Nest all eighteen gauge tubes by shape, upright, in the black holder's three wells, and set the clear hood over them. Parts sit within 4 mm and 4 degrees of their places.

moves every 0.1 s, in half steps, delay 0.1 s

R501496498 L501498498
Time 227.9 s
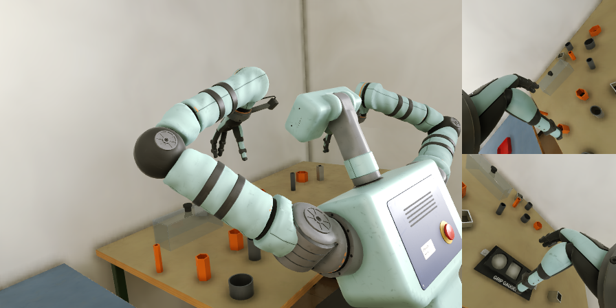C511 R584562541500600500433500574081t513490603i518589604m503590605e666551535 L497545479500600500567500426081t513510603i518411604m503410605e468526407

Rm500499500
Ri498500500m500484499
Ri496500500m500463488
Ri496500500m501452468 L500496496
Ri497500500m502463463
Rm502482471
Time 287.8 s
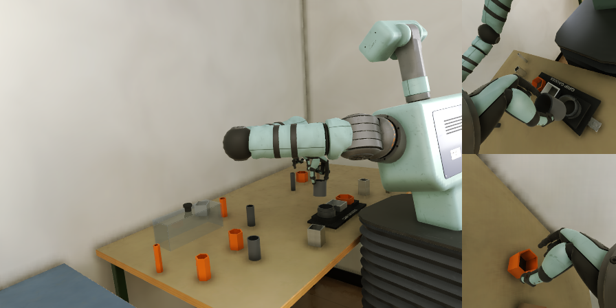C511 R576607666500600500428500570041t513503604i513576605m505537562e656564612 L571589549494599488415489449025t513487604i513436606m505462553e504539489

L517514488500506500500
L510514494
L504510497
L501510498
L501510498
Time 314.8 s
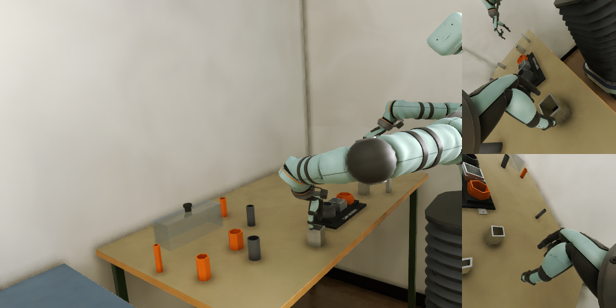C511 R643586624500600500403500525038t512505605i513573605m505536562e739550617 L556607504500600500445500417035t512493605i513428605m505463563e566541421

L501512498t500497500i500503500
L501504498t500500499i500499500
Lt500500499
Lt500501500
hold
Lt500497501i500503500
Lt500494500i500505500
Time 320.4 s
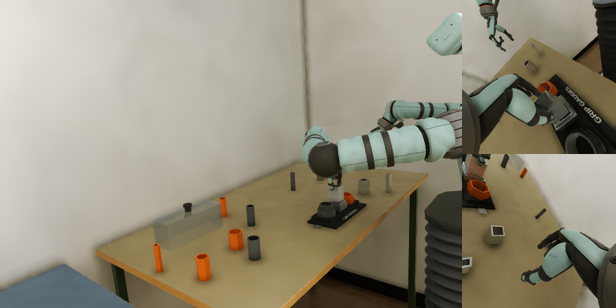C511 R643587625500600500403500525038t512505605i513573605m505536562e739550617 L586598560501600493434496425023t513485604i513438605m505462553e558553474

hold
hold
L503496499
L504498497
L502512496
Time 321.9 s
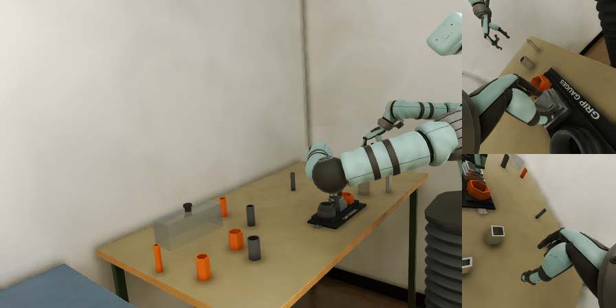C511 R643586624500600500403500525038t512505605i513573605m505536562e739550617 L586608558499600502435501424023t514485604i513438605m505462553e559560469

R480496473500522500500i500496500 Lt500501500i500499500
R476496467500526500500t500503500i500497500 L501496498t500501500i500498500
R473498463500532500500i500496500 L501482498t500502500i500497500
R471502462502534501500t500500499i500499500 L499466497t500503500i500497500
R472508460502536501500t500502500i500497500 L496464494500498500500t500507500i500493500m500501504
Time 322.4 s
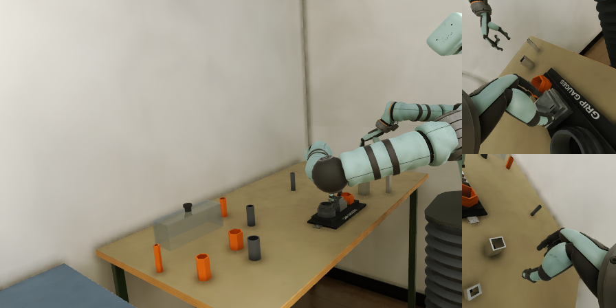C511 R637587617501600500411501546030t513509605i513568606m505536562e731552620 L586607558499600502435501424026t514487604i513435605m505462553e559560469

R472512460500536500500t500501500i500501500 L491472491500496500500t499506500m500500505
R470522460500536500500 L480478486500492500500t499504500m500500506
R470534460500536500500 L466484479500486500500m500500505
R475542468500528500500 L445492467500476500500m500500504
R482544476500518500500 L424496455500468500500m500501503e495480440
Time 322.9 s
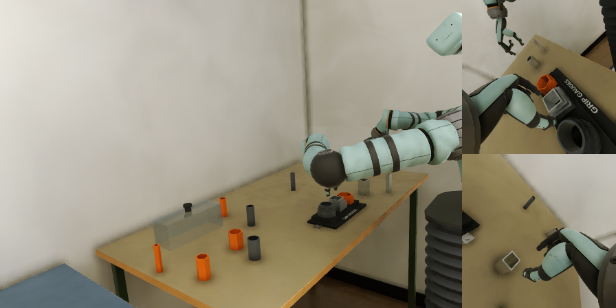C511 R629593607501600500432500574029t513511605i513568606m505536562e712559621 L581600556499600502440501420035t513493604i513429605m505463559e557555465

R492536485500510500500 L419496451500464500500
R499524493 L419496451500462500500
R504510497 L422496454500464500500m500500501
L423498457497464501500
L423498457497462501500
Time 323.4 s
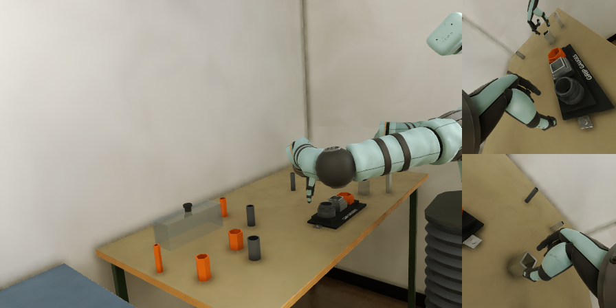C511 R626602603501600500439500579029t513511605i513568605m505536562e707565619 L558600543499600502470502405035t513494604i513428605m505464562e557550448

L425498458500462500500
L427496457500464500500
L426496456499464502500
L425496458499462502500
L425498458500462500500
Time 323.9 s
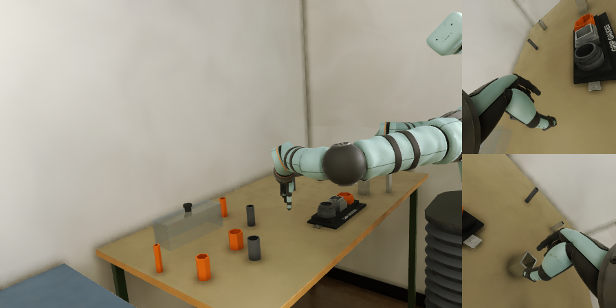C511 R626602603501600500439500579029t513511605i513568605m505536562e707565619 L537600531499600501506501400035t513494604i513428605m505464562e559546438

L426498456500464500500
L426496456500464500500
L424496455499462502500
L422496454499462502500
L418496453500462500500
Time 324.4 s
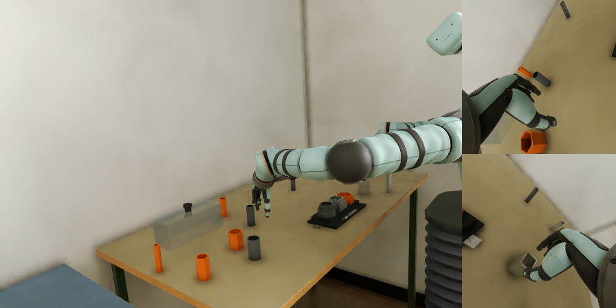C511 R626602603501600500439500579029t513511605i513568605m505536562e707565619 L515600519500600500541500409035t513494604i513428605m505464562e560544434

L419498455500464500500e495500515
L437504464499474502500
L462508478499484502500
L481512489499490502500
L494510495
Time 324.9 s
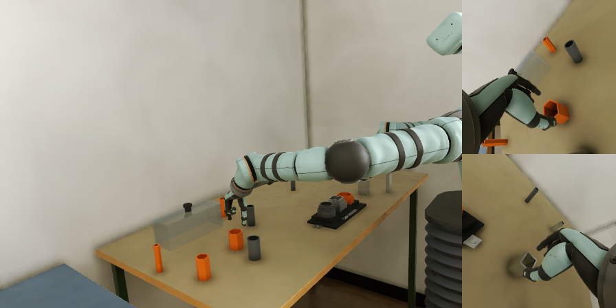C511 R626602603501600500439500579029t513511605i513568605m505536562e707565619 L496601508501600500564500424035t513494604i513428605m505464562e559544436

L499508497
L502508501
hold
hold
L503496499
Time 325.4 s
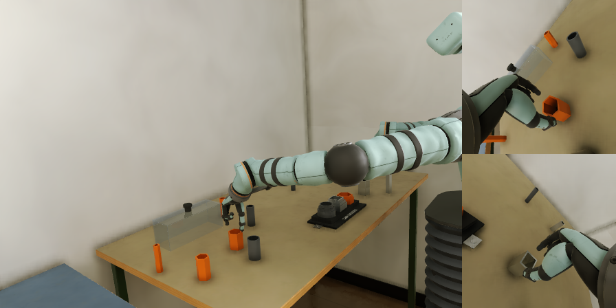C511 R626602603501600500439500579029t513511605i513568605m505536562e707565619 L495605507500600500566500425035t513494604i513428605m505464562e559546437

hold
hold
hold
R502498501 L504496502
R504498502 L505494503
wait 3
R504512502501502503500t500502500i500498500
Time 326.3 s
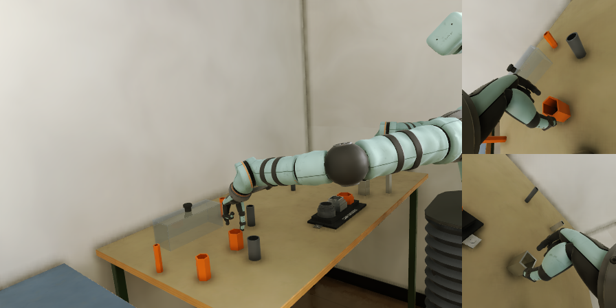C511 R627602604501600500439500579029t513511605i513568605m505536562e707565619 L495604508500600500566500425035t513494604i513428605m505464562e559546437

R505526503t500506499i500494499m500500499
R504524502t500501500i500499500m500500501
R502514501t500506499i500494499m500500499
R503504499500500500500t500499500i500501500m500500501
Ri500501500
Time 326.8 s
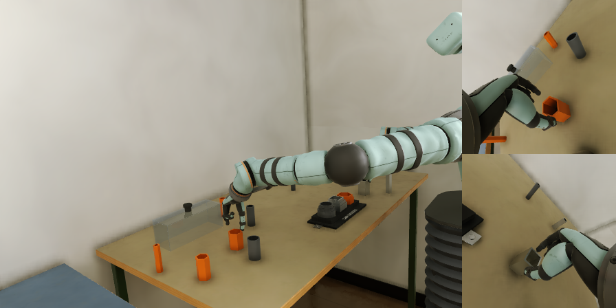C511 R627607604500600500440500580024t513514604i513565605m505536562e709568618 L495604508500600500566500425035t513494604i513428605m505464562e559546437

hold
hold
Rt500502500i500498500
R500498500t500504500i500495500
hold
R503498499t500504500i500495500
